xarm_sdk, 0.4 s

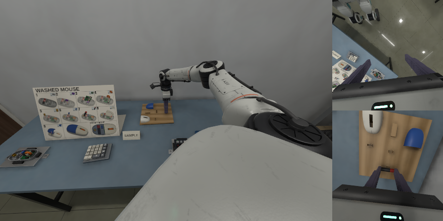R 508 -566 36, 0 0 -100, 67 -74 0, 48. L 520 319 420, 0 0 -100, 0 100 0, 128. Base. Head -52 40. Camera 122 -68 550, 47 -61 -64, -79 -61 0
right.set_servo_cartesian([508.0, -565.7, 36.0, 179.9, 0.3, 42.1])
right.set_gripper_position(319)
left.set_servo_cartesian([519.5, 318.6, 420.4, -180.0, 0.0, -179.9])
left.set_gripper_position(850)
base.move(0.0, 0.0, 0.0)
head.move(-52.4, 39.9)

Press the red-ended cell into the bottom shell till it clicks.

right.set_servo_cartesian([505.7, -555.9, 83.3, 179.8, 0.2, 41.3])
right.set_gripper_position(267)
left.set_servo_cartesian([519.2, 319.0, 420.4, -180.0, 0.0, -179.9])
base.move(0.3, 0.1, 0.0)
